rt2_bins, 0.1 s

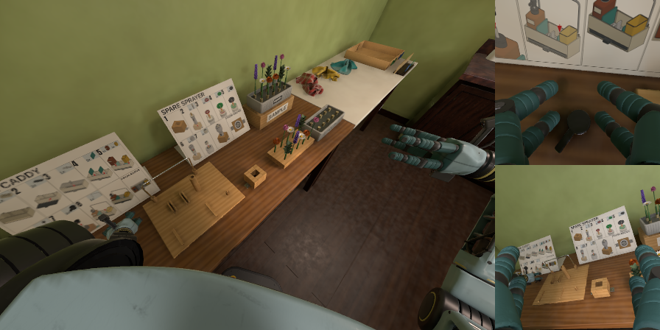R 478 -249 421, 31 95 -7, 86 -31 -41, 112, tips 19 -66 131, 19 66 131, -19 66 131, -19 -66 131. L 198 545 35, 36 68 -64, 89 -46 0, 38, tips 18 27 131, 19 -27 131, -19 -27 131, -19 27 131. Base. Camera 123 18 697, 58 15 -80, 25 -97 0

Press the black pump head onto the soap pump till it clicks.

0 128 127 128 128 128 128 0 128 128 128 128 128 128 128 128 128 128 128 128 128 127 128 129 128 128 167 128 128 128 128 128 128 128 128 128 128 128 128 128 128 128
